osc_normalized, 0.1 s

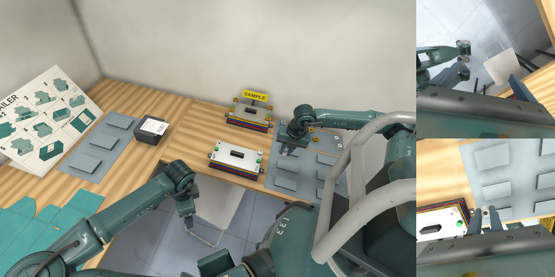R 393 -238 968, 0 -1 -100, -65 -76 1, 18. L 320 221 998, 0 0 -100, 100 -10 0, 110. Base. Camera 67 263 1654, 58 -26 -77, -39 -92 2

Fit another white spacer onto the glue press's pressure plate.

[-0.005, 0.142, 0.026, 0.000, 0.000, 0.000, 0.78, 0.000, 0.000, 0.000, 0.000, 0.000, 0.000, -1.00, 0.000, 0.000, 0.000]
